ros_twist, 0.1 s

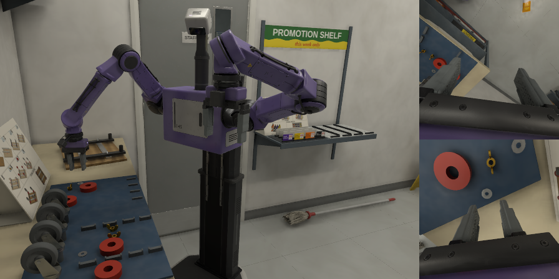R 454 -352 84, -1 0 -100, 67 -74 0, 38. L 437 393 357, 0 0 -100, 0 100 0, 94. Base. Camera 1041 805 550, -76 -58 -27, -61 79 2

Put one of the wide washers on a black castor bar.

right_twist: {linear: {x: -0.001, y: 0.002, z: -0.018}, angular: {x: 0.00, y: 0.00, z: 0.00}}
right_gripper: {position: 0.038}
left_twist: {linear: {x: 0.000, y: 0.000, z: 0.000}, angular: {x: 0.00, y: 0.00, z: 0.00}}
left_gripper: {position: 0.094}
cmd_vel: {linear: {x: 0.000, y: 0.000}, angular: {z: 0.00}}
